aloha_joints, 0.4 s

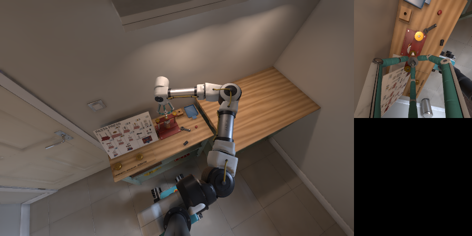R joints 105 44 -109 106 98 -79 -108, 579 -203 304, 0 0 -100, -98 22 0, 27, tips 0 -20 199, 18 10 199, -16 9 198. Torso joints 463. Camera 40 -37 1211, 44 -21 -87, -44 -90 0
[1.841, 0.769, -1.908, 1.845, 1.716, -1.379, -1.892, 0.15, 0.000, -0.020, 0.199, 0.018, 0.010, 0.199, -0.016, 0.009, 0.198, 0.463]

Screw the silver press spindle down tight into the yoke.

[1.877, 0.765, -1.956, 1.852, 1.733, -1.344, -0.765, 0.06, 0.000, -0.004, 0.194, -0.002, -0.002, 0.191, 0.002, -0.001, 0.191, 0.463]
